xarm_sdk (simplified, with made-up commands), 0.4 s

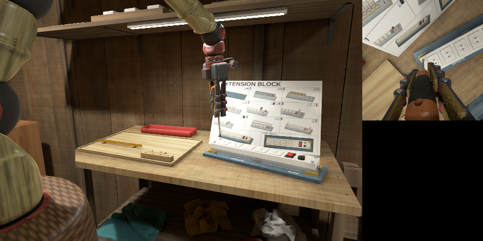R 730 -42 965, 11 -1 -99, -41 -91 -3, 27. Base. Camera -48 -530 1130, 74 64 -21, 65 -76 -2
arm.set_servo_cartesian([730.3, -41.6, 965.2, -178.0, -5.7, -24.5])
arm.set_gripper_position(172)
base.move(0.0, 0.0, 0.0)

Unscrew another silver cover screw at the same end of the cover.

arm.set_servo_cartesian([733.5, -41.3, 966.3, -174.3, -2.3, -72.7])
arm.set_gripper_position(0)
